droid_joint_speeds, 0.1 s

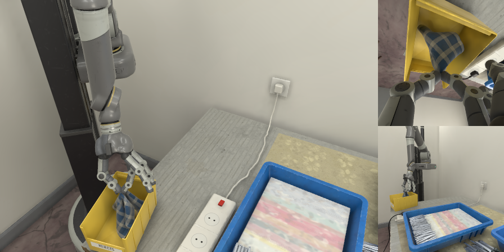R joints 89 43 -3 140 6 -36 -65, 51 -441 171, 0 -47 -88, 97 -20 10, 0, tips 0 -12 176, 30 94 176, 0 8 179, -30 94 176. Torso joints 916. Camera 104 -1078 861, 20 77 -60, 97 -26 0

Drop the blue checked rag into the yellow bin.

[-0.02, 0.01, -0.02, -0.01, -0.02, 0.00, 0.03, 1.00, 0.000, 0.000, 0.000, 0.000, 0.000, 0.000, 0.000, 0.000, 0.000, 0.000, 0.000, 0.000, 0.001]
